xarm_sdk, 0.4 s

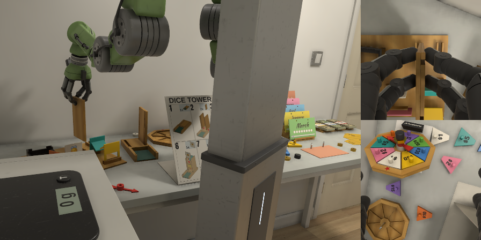R 174 -530 314, 9 -33 -94, -97 18 -16, 126, tips 18 -74 147, 18 74 147, -18 74 147, -18 -74 147. L 593 42 207, 25 -3 -97, -13 -99 0, 3, tips 19 9 146, 18 -10 146, -18 -9 146, -18 9 145. Base. Camera -418 687 460, 59 -77 -26, -78 -62 6
right.set_servo_cartesian([174.3, -530.2, 313.6, -170.6, -17.4, -103.4])
right.set_gripper_position(850)
right.move_thumb(18.4, -73.9, 146.7)
right.move_index(18.4, 73.7, 146.7)
right.move_middle(-18.4, 73.7, 146.7)
right.move_ring(-18.4, -73.7, 146.7)
left.set_servo_cartesian([592.7, 41.5, 207.1, 179.9, -14.3, -7.5])
left.set_gripper_position(19)
left.move_thumb(18.6, 8.9, 145.8)
left.move_index(18.4, -9.9, 146.0)
left.move_middle(-18.4, -9.5, 145.9)
left.move_ring(-18.4, 9.4, 145.3)
base.move(0.0, 0.0, 0.0)

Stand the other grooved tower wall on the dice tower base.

right.set_servo_cartesian([174.0, -530.3, 313.7, -170.5, -17.5, -103.4])
right.move_index(18.4, 73.6, 146.7)
right.move_middle(-18.4, 73.6, 146.7)
left.set_servo_cartesian([555.7, -16.2, 258.8, 179.8, -14.0, -13.8])
left.set_gripper_position(0)
left.move_thumb(18.5, -24.9, 122.5)
left.move_index(18.4, 35.5, 109.4)
left.move_middle(-18.4, 35.7, 109.4)
left.move_ring(-18.4, -34.0, 111.8)
